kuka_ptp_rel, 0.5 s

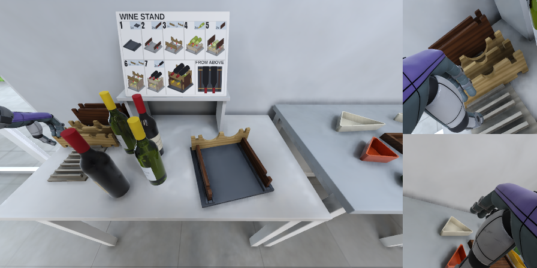R joints 118 102 -56 136 -119 90 -119, 387 -440 395, 32 -22 -92, 76 -52 39, 96, tips 15 -12 123, 21 106 124, 4 106 125, -13 107 122. L joints 93 82 -68 79 90 -51 -4, 523 535 164, 0 0 -100, -100 -2 0, 27, tips 15 -26 125, 21 -68 125, 4 -68 125, -13 -68 122. Torso joints 426. Base. Head 0 43. Camera 171 0 513, 73 0 -68, 0 -100 0

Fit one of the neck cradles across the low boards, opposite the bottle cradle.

R: PTP_REL {A1 0.00, A2 -0.05, A3 0.03, A4 0.03, A5 0.00, A6 0.07, A7 0.03}
L: PTP_REL {A1 -0.66, A2 -0.61, A3 0.11, A4 -2.77, A5 1.68, A6 0.58, A7 -2.91}
